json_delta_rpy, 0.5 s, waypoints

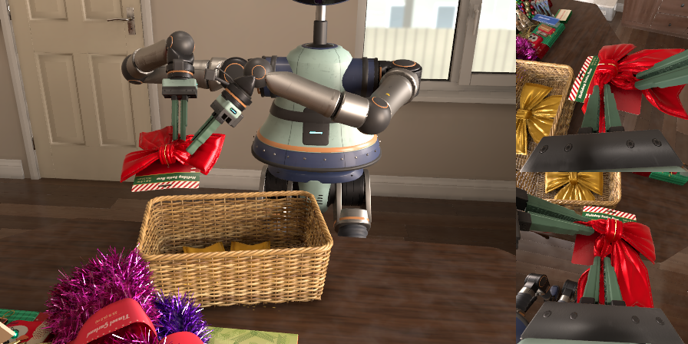R 367 -325 202, 50 6 -87, 13 -99 0, 6. L 431 -280 199, 30 -64 -70, -90 -43 0, 7. Camera 1532 13 618, -91 -12 -39, -12 99 -1

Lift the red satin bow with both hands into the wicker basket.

{"right": {"position": {"x": 7.4, "y": 4.8, "z": 27.4}, "rotation": {"roll": 0.2, "pitch": 0.0, "yaw": 0.5}}, "left": {"position": {"x": 3.9, "y": 8.0, "z": 28.5}, "rotation": {"roll": 0.6, "pitch": 0.1, "yaw": 2.3}, "grip": 0.06}}
